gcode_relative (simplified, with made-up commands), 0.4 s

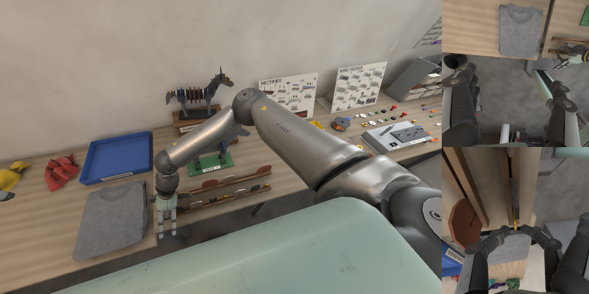R 344 161 80, -11 30 -95, -99 -2 11, 18, tips 0 -19 145, 23 102 129, 0 17 147, -23 103 129. L 339 446 460, 0 0 -100, 0 -100 0, 126, tips 0 76 145, 23 -74 147, 0 -74 147, -23 -74 147. Base. Head -16 53. Camera 125 -18 754, 57 -17 -80, -28 -96 0

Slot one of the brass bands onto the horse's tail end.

T1 G91 G1 X-0.5 Y-1.3 Z-19.1 A0.0 B0.0 C0.0 S7.3
T1 M100 (thumb) 0.0 6.5 0.0
T1 M100 (middle) 0.0 -5.3 -0.1
